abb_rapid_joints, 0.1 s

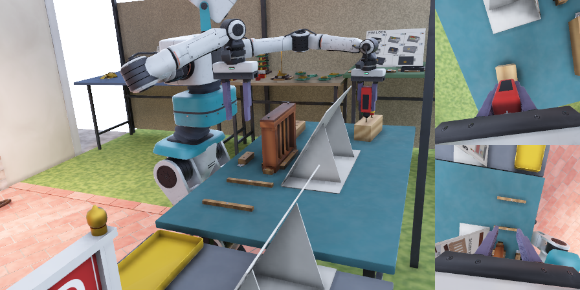R joints 99 72 -76 123 -75 107 -39, 346 -311 264, 0 0 -100, -100 -5 0, 50. L joints 95 38 -104 48 -80 84 -87, 604 391 134, 0 0 -100, -100 10 0, 42. Torso joints 331. Base. Camera 912 -1405 577, -48 82 -31, 87 49 -8
T_ROB_R: MoveAbsJ [99.2,71.9,-76.0,123.1,-74.6,107.3,-38.8], vmax, fine, tool0;
T_ROB_R: g_MoveTo 50.3;
T_ROB_L: MoveAbsJ [94.5,37.9,-104.2,47.6,-79.6,84.0,-86.9], vmax, fine, tool0;
T_ROB_L: g_MoveTo 41.8;
Set_torso [331.0];
Set_base [0.0,0.0,0.0];

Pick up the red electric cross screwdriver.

T_ROB_R: MoveAbsJ [99.2,72.1,-75.9,123.2,-74.6,107.3,-38.8], vmax, fine, tool0;
T_ROB_L: MoveAbsJ [95.8,38.0,-104.0,47.9,-79.6,85.3,-86.6], vmax, fine, tool0;
T_ROB_L: g_MoveTo 31.8;
Set_base [-0.1,0.0,0.0];
